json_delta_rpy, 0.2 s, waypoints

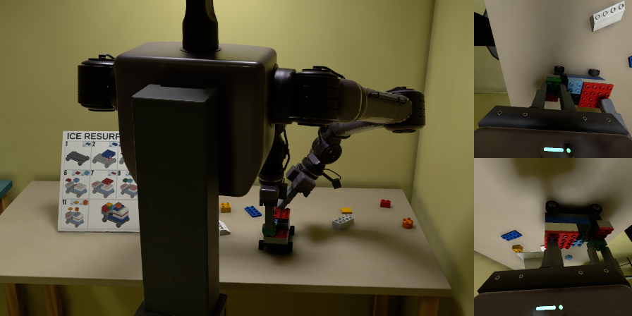R 480 -112 96, -15 56 -82, -97 -26 0, 0. L 367 -96 95, 0 0 -100, 100 8 0, 25. Base. Camera -1080 -334 852, 91 21 -36, 22 -97 0

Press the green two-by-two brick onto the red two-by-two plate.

{"right": {"position": {"x": -0.6, "y": -0.3, "z": -3.0}, "rotation": {"roll": -0.3, "pitch": 0.1, "yaw": -0.1}}, "left": {"position": {"x": 0.1, "y": -0.3, "z": -2.2}, "grip": 0.00}, "base": {"forward": -0.1, "left": 0.1, "turn_left": 0.0}}
